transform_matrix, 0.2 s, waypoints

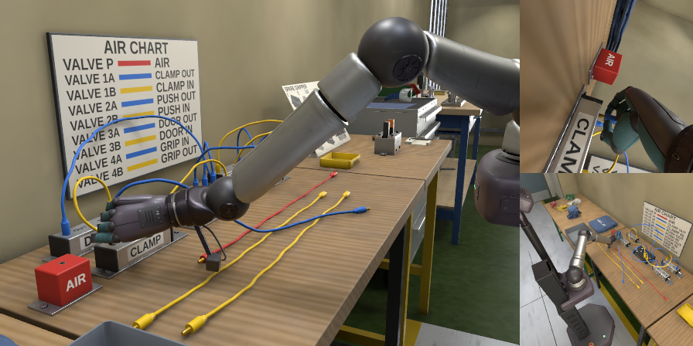R 739 403 63, 93 -17 -34, 21 97 11, 1, tips 14 35 105, 18 58 108, 7 45 63, -10 43 56, -22 42 51. Base. Camera 126 967 366, 45 -86 -24, -89 -46 -2
matrix: -0.311 0.213 0.926 0.739 0.173 0.971 -0.165 0.403 -0.935 0.109 -0.339 0.063; gripper: 0.001; thumb: 0.014 0.035 0.105; index: 0.018 0.058 0.108; middle: 0.007 0.045 0.063; ring: -0.010 0.043 0.056; little: -0.022 0.042 0.051
base: 0.000 0.000 0.000

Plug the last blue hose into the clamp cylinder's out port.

matrix: -0.312 0.213 0.926 0.738 0.172 0.971 -0.166 0.403 -0.935 0.107 -0.339 0.064; gripper: 0.000; thumb: 0.019 0.051 0.097; index: 0.022 0.040 0.097; ring: -0.011 0.043 0.055; little: -0.021 0.042 0.051
